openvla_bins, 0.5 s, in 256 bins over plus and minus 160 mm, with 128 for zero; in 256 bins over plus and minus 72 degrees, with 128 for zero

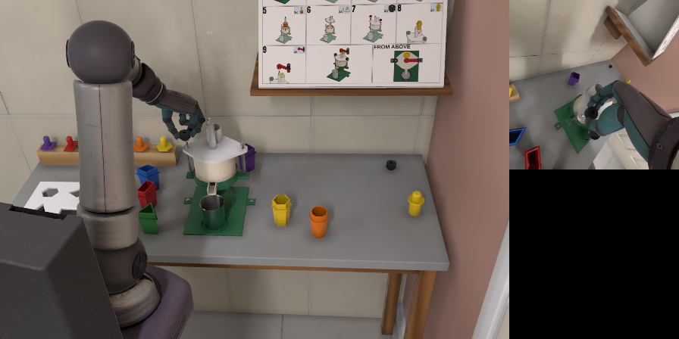R -173 -92 1332, 5 79 61, 91 -29 30, 20, tips 15 28 124, 24 62 126, 6 64 125, -10 42 56, -22 42 51. Base. Camera 952, -5 -79 -61

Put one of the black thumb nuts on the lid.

130 132 133 128 127 127 13 128 128 128 128 128 128 128 128 128 128 128 128 128 128 128 128 128 128
